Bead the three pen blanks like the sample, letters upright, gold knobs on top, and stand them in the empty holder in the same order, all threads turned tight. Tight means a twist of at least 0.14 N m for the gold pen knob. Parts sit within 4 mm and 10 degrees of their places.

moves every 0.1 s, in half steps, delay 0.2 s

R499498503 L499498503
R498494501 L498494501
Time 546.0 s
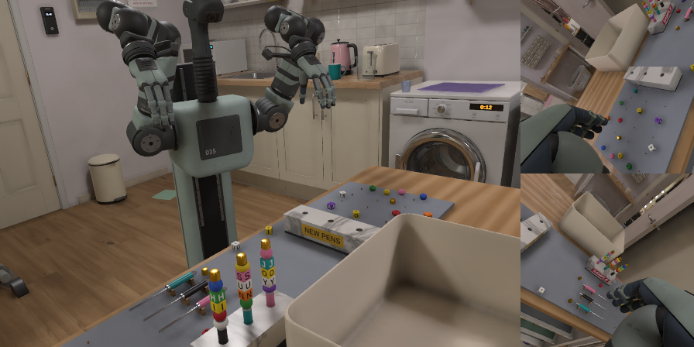C518 R449534448499600500545501410080t513490603i518589604m503590605r489590602e437496534 L532541503500600499456501590081t513510603i518411604m503411605r489410602e542499587

R498484501e501486497 L498484501e501486497
R499470503e502470499 L498470501e501470497
R499456503e499458498 L499456503e499458498
R499446503e494456496 L499446503e496454500
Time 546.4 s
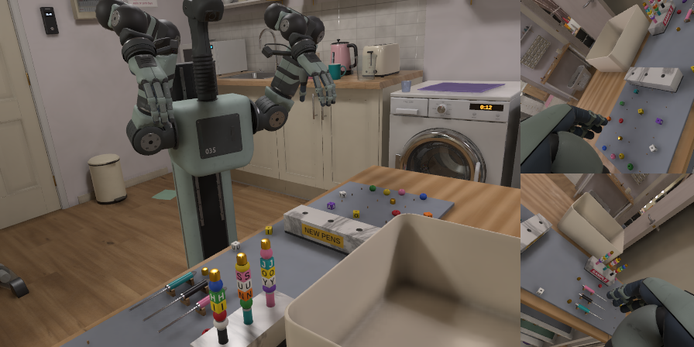C518 R449531448499600500544501410080t513490603i518589604m503590605r489590602e437495534 L532538503500600499456501590081t513510603i518411604m503411605r489410602e542498587

R496448502e496456495 L497448504e495456498
R496454502e498458496 L498456501e499458498
R498460501e501460497 L498458501e501460497
R501460502e501460497 L499460503e501460497
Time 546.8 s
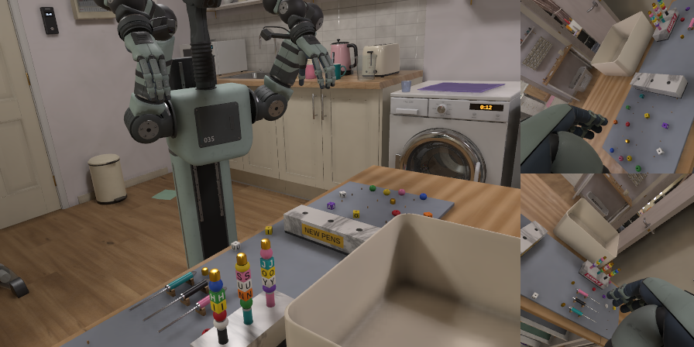C518 R449521448499600500545501410080t513490603i518589604m503590605r489590602e436486534 L531528503500600499456501590081t513510603i518411604m503411605r489410602e541489587

R499458503e501460497 L499458503e501460497
R499458503e501460497 L499458503e501460497
R499458503e501458497 L498458501e499458498
R499458503e501458497 L498458501e501458497
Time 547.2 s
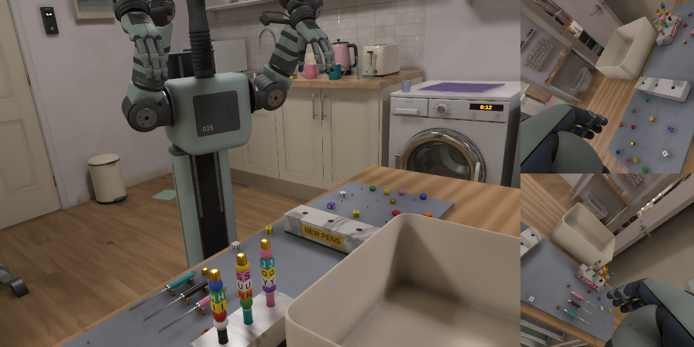C518 R449512448499600500544501410080t513490603i518589604m503590605r489590602e436477534 L532519503500600499456501590081t513510603i518411604m503411605r489410602e541480587

R498464501e504460498 L499464503e505460497
R498478501e508468498 L499478503e507470497
hold
hold
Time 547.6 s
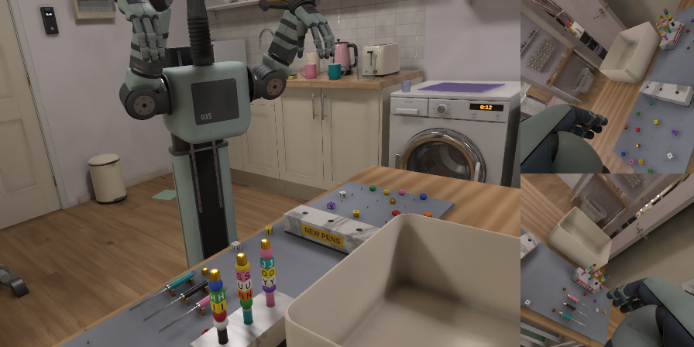C518 R449504448499600500545501410080t513490603i518589604m503590605r489590602e437468534 L532511503500600499456501590081t513510603i518411604m503411605r489410602e542471587

hold
hold
hold
hold
Re487494504
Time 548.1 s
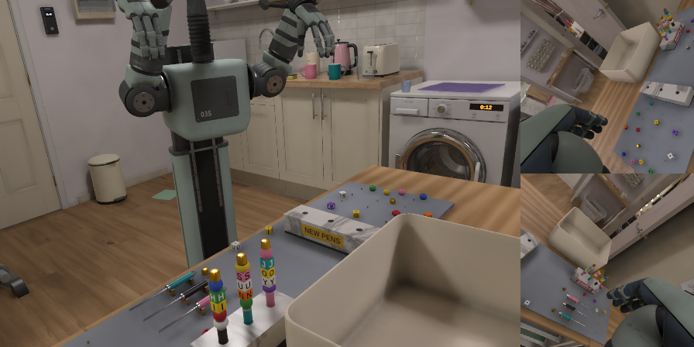C518 R450504448499600500544501410080t513490603i518589604m503590605r489590602e437466534 L532511503500600499456501590081t513510603i518411604m503411605r489410602e542469587

Re477490511
Re475490512
hold
hold
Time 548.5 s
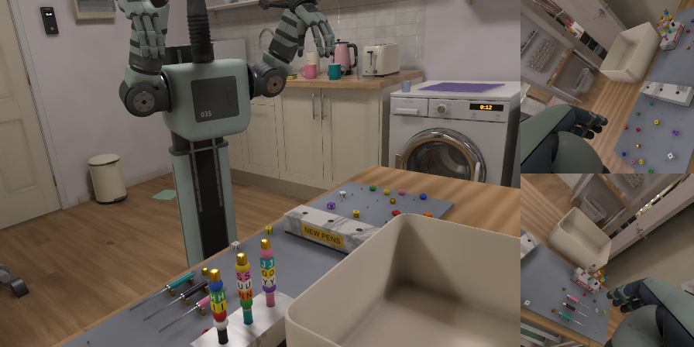C518 R450504448499600500544501410080t513490603i518589604m503590605r489590602e435465535 L532511503500600499456501590081t513510603i518411604m503411605r489410602e542470587

hold
hold
B501496502
B504488507
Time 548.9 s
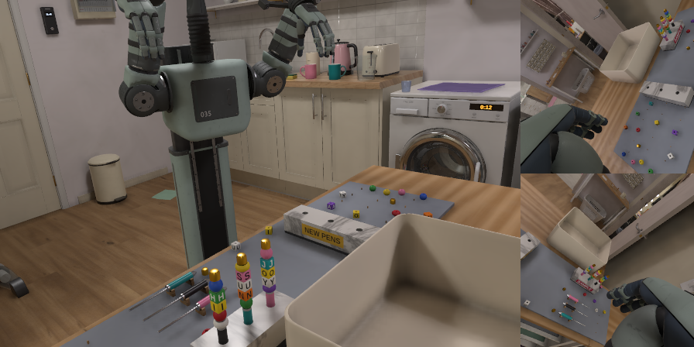C518 R449504448499600500544501410080t513490603i518589604m503590605r489590602e433464536 L531511503500600499456501590081t513510603i518411604m503411605r489410602e542470587

B509478514
B513468520
B516458525
B519451530
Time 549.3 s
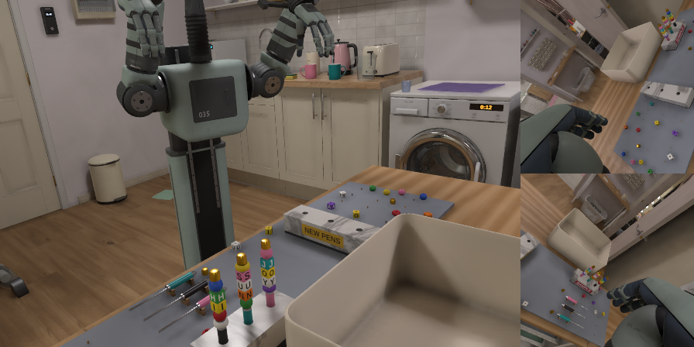C518 R450503445499600500546500411080t513490603i518589604m503590605r489590602e431464532 L531511502500600499454501589081t513510603i518411604m503411605r489410602e539470585

B522445534
B524441537
B525438539
B526437540
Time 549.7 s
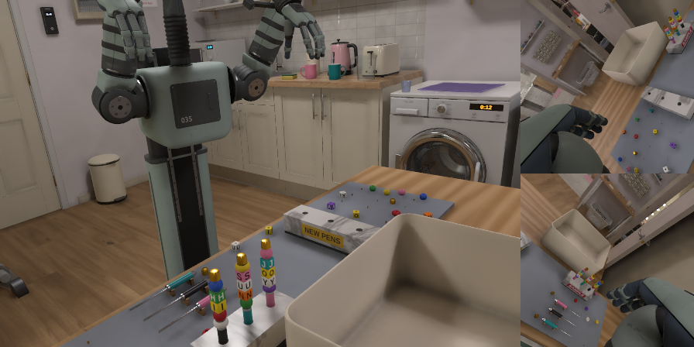C518 R447504428499600500554501416080t513490603i518589604m503590605r489590602e421464514 L523511492500600499446501584081t513510603i518411604m503411605r489410602e524470576

L497498499 B525437539
B524440537
B523443535
B520449532
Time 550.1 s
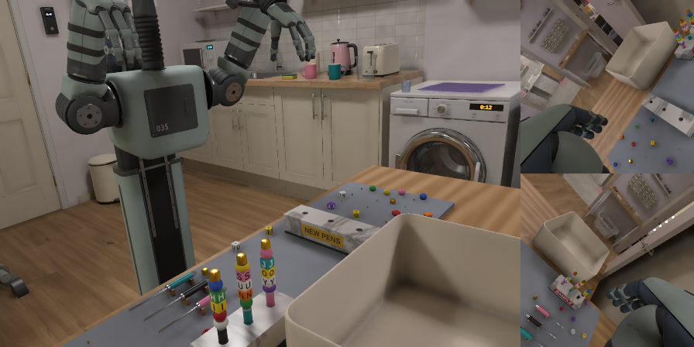C518 R447504407499600500563501422080t513490603i518589604m503590605r489590602e412464489 L515511479500600499437501578081t513510603i518411604m503411605r489410602e507470563

B517455528
B514464522
B511473517
B507483511
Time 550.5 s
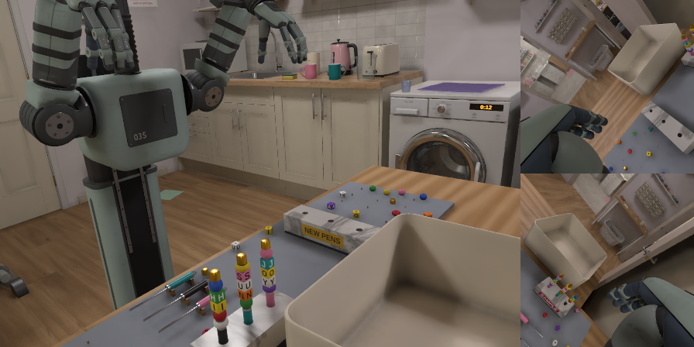C518 R448504389499600500570501429080t513490603i518589604m503590605r489590602e405464468 L509511467500600500430501571081t513510603i518411604m503411605r489410602e493470551

hold
hold
hold
hold
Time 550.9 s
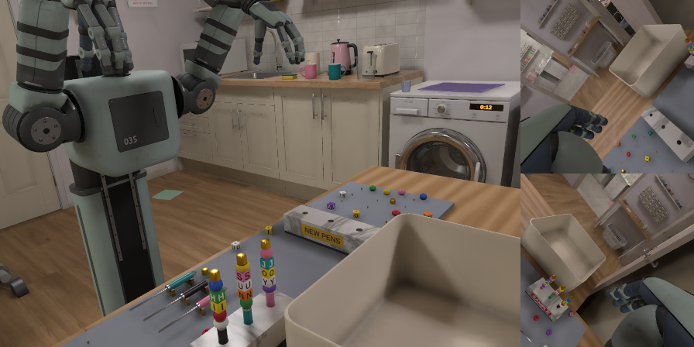C518 R450504382499600500573501432080t513490603i518589604m503590605r489590602e404464460 L507511463500600500427501569081t513510603i518411604m503411605r489410602e488470546

hold
hold
Rm500499500
Ri498500500m500487500r500493501
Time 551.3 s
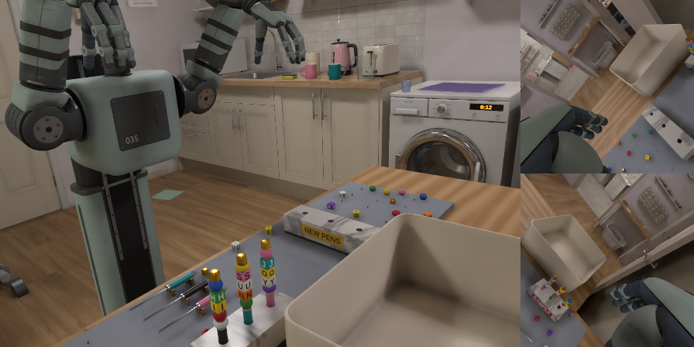C518 R450504383499600500573501431080t513490603i518589604m503590605r489590602e404464460 L508511464500600499427501569081t513510603i518411604m503411605r489410602e489470546

Ri497500500m500460488r500468497
Ri496500500m501453471r501447476
Ri497500500m502463460r502453458
Ri498500500m502483468r502475460
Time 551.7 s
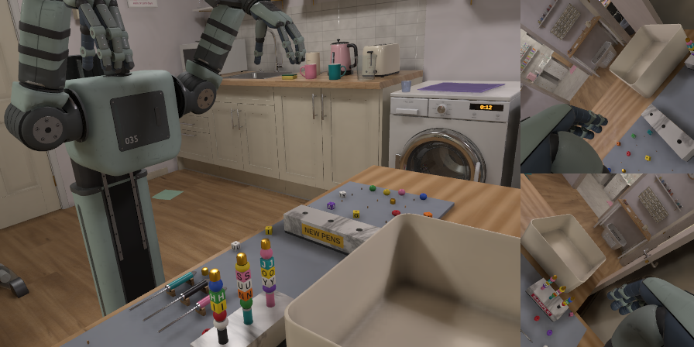C518 R450504383499600500573501431079t513490603i516589604m503574604r489580603e404464460 L508511464500600499427501569081t513510603i518411604m503411605r489410602e489469546

Rr501494477
hold
Rr500500495
R499508503496490497500t500503501i500497501m500500499 L506508508499504503500
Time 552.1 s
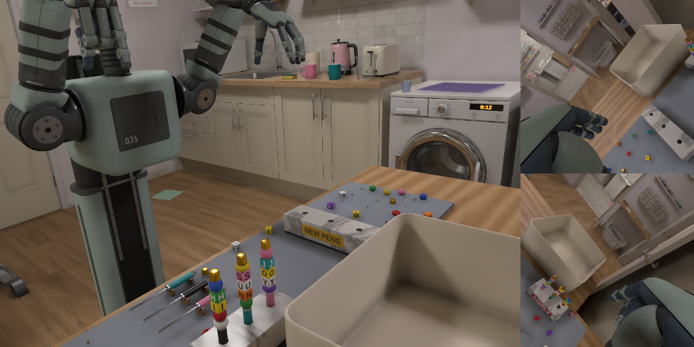C518 R450504383499600500573501431061t513489603i513589604m505537564r492534561e404464460 L508511464500600499427501569081t513510603i518411604m503411605r489410602e489470546

R500526504492472493500t500506501i500493501 L519526517496510506500
R503544505489456487500t500509499i500490498 L536550529492518511500
R505558506486444485500t500510494i500490493 L553572541488524517500
R505564506483438484500t500511489i500490489 L563588547488528521500
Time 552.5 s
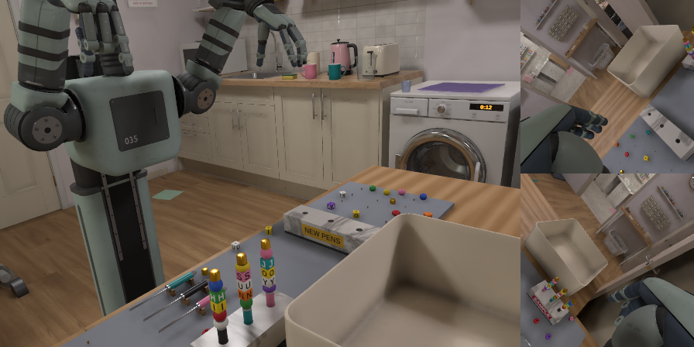C518 R450506383502600497579497439056t513492604i513586605m505537563r492534556e404464460 L509513465498600499430500571081t513510603i518411604m503411605r489410602e492472549

R503566505483436484500t500511488i500491489 L566590550486530522500
R502566504483436484500t500511491i500490493 L565588547485530520500
R501568502483434484500t501511495i501490496 L562586546487530519500
R500568500485436483500t501510498i501490499e467526398 L551570537490526516500
